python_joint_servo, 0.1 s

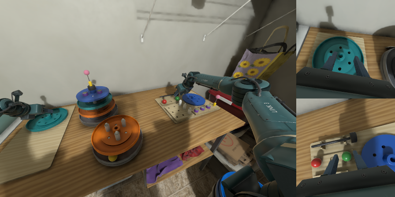R joints 94 51 -110 47 -72 50 -8, 656 -506 70, 50 1 -86, 0 -100 -1, 46. L joints 81 35 -81 39 -92 41 -8, 758 372 79, 70 -10 -71, -14 -99 0, 52. Torso joints 274. Base. Camera 112 -33 463, 78 -31 -54, -37 -93 0
right.servo_j([1.646, 0.894, -1.917, 0.820, -1.254, 0.875, -0.139])
right.gripper.move(0.046)
left.servo_j([1.410, 0.610, -1.422, 0.673, -1.604, 0.722, -0.131])
left.gripper.move(0.052)
torso.move(0.274)
base.move(0.000, 0.000, 0.000)

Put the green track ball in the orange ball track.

right.servo_j([1.613, 0.891, -1.912, 0.814, -1.248, 0.847, -0.144])
left.servo_j([1.410, 0.609, -1.422, 0.671, -1.604, 0.723, -0.132])
